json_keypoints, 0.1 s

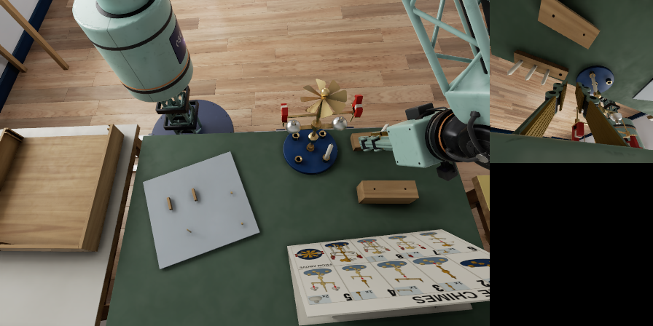R 724 -448 955, -18 45 -87, -94 -34 2, 24. Camera 466 -801 1602, -10 41 -91, 99 3 -10
{"arm": {"points": [745.5, -502.6, 1059.9, 744.5, -440.9, 954.7, 702.9, -456.0, 955.5]}}

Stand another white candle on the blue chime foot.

{"arm": {"points": [775.7, -486.3, 1052.6, 786.0, -424.3, 948.0, 742.5, -432.7, 948.2]}}
